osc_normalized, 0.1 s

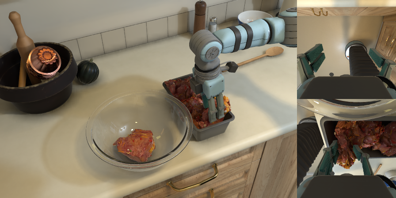R 269 -531 993, -17 -4 -98, 0 -100 4, 46. L 552 211 1059, 0 0 -100, 0 -100 0, 120. Camera 642 3 1600, -24 -71 -66, -93 37 -6

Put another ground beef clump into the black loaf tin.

[0.016, 0.002, 0.125, 0.006, -0.016, -0.074, 0.11, 0.000, 0.000, 0.000, 0.000, 0.000, 0.000, -1.00]
